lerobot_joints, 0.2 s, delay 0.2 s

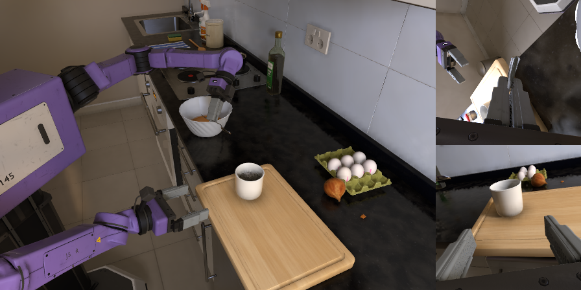R joints 95 21 59 109 157 -40 -42, 496 138 98, 53 83 -18, 85 -53 0, 94. L joints 125 95 58 88 93 119 127, 408 451 156, 0 -73 -68, 19 67 -72, 7. Torso joints 790. Camera 787 -324 671, -34 73 -59, 91 41 -2
{"right_j1.pos": 94.5, "right_j2.pos": 20.6, "right_j3.pos": 58.7, "right_j4.pos": 108.9, "right_j5.pos": 157.3, "right_j6.pos": -40.3, "right_j7.pos": -41.7, "right_grip.pos": 100, "left_j1.pos": 125.0, "left_j2.pos": 95.0, "left_j3.pos": 58.4, "left_j4.pos": 88.1, "left_j5.pos": 93.5, "left_j6.pos": 119.2, "left_j7.pos": 126.8, "left_grip.pos": 7, "t1.pos": 789.9}

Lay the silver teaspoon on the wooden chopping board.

{"right_j1.pos": 96.5, "right_j2.pos": 27.5, "right_j3.pos": 56.6, "right_j4.pos": 117.1, "right_j5.pos": 155.4, "right_j6.pos": -41.7, "right_j7.pos": -41.8, "right_grip.pos": 100, "left_j1.pos": 123.2, "left_j2.pos": 78.7, "left_j3.pos": 56.5, "left_j4.pos": 90.9, "left_j5.pos": 99.9, "left_j6.pos": 97.6, "left_j7.pos": 136.7, "left_grip.pos": 4, "t1.pos": 789.8}
